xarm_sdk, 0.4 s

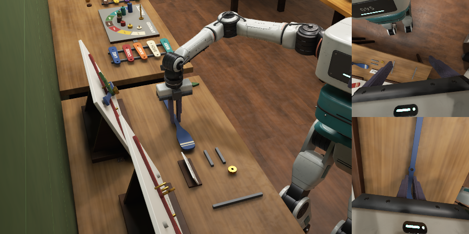R 434 -533 26, -1 0 -100, -90 43 1, 15. L 350 130 434, 0 0 -100, 0 100 0, 128. Base. Camera 1249 396 997, -52 -59 -61, -74 68 -3
right.set_servo_cartesian([433.6, -533.5, 26.4, 179.7, -0.1, -115.3])
right.set_gripper_position(99)
left.set_servo_cartesian([349.9, 130.0, 433.6, -180.0, 0.0, -179.9])
left.set_gripper_position(850)
base.move(0.0, 0.0, 0.0)

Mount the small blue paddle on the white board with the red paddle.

right.set_servo_cartesian([435.6, -523.1, 98.7, 179.9, -0.1, -114.6])
right.set_gripper_position(6)
left.set_servo_cartesian([349.7, 130.0, 433.7, -180.0, 0.0, -179.9])
